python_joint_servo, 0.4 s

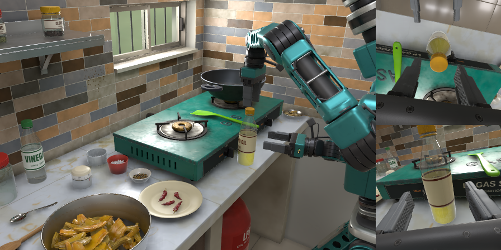R joints -19 23 -37 138 -56 -36 -123, 382 -89 907, 97 22 0, 22 -97 0, 86. L joints 131 -9 -124 66 -35 79 -124, 456 -70 1047, 0 0 -100, 0 100 0, 56. Torso joints 138. Camera -8 992 1428, 52 -76 -39, -82 -57 1
right.servo_j([-0.326, 0.398, -0.646, 2.400, -0.985, -0.628, -2.146])
right.gripper.move(0.086)
left.servo_j([2.294, -0.149, -2.164, 1.151, -0.616, 1.377, -2.171])
left.gripper.move(0.056)
torso.move(0.138)

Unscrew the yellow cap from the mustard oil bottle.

right.servo_j([-0.239, 0.376, -0.653, 2.341, -0.926, -0.641, -2.169])
left.servo_j([2.294, -0.149, -2.164, 1.150, -0.616, 1.377, -2.171])
